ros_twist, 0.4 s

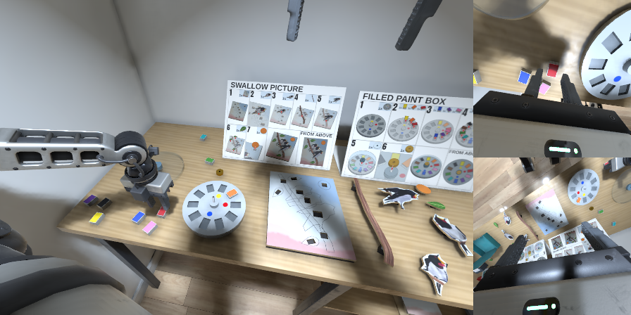R 402 29 475, 0 0 -100, 0 100 0, 110. L 297 370 52, 0 0 -100, 23 -97 0, 37. Base. Head 25 42. Camera 116 35 509, 67 32 -67, 42 -91 0

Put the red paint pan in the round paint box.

right_twist: {linear: {x: 0.000, y: 0.000, z: 0.000}, angular: {x: 0.00, y: 0.00, z: 0.00}}
right_gripper: {position: 0.110}
left_twist: {linear: {x: 0.000, y: -0.002, z: -0.058}, angular: {x: 0.00, y: 0.00, z: 0.02}}
left_gripper: {position: 0.034}
cmd_vel: {linear: {x: 0.000, y: 0.000}, angular: {z: 0.000}}
head: {pan: 0.00, tilt: 0.00}
